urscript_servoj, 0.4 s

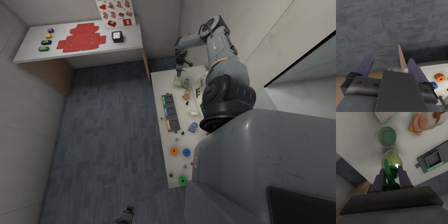R joints 23 88 -74 60 -43 22 74, 199 -772 158, 0 0 -100, 6 100 0, 35. L joints -20 2 -3 122 3 -103 1, 314 235 166, 0 0 -100, 0 -100 0, 94. Torso joints 613. Base. Head -80 66. Camera 170 -58 923, 7 -40 -91, -98 -18 0
servoj([0.4012, 1.5421, -1.2926, 1.0473, -0.7446, 0.3754, 1.2958]) # right
rq_move(161) # right
servoj([-0.3424, 0.0314, -0.0577, 2.1359, 0.0458, -1.7925, 0.0202]) # left
rq_move(0) # left
set_torso([0.613])
set_base([0.000, 0.000, 0.0000])
set_head([-1.3942, 1.1529])

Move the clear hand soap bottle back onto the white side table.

servoj([0.4645, 1.4988, -1.2622, 0.9779, -0.8428, 0.3526, 0.9590]) # right
rq_move(172) # right
servoj([-0.3419, 0.0313, -0.0586, 2.1348, 0.0459, -1.7917, 0.0210]) # left
set_base([0.000, 0.000, 0.0003])
set_head([-1.3924, 1.1528])
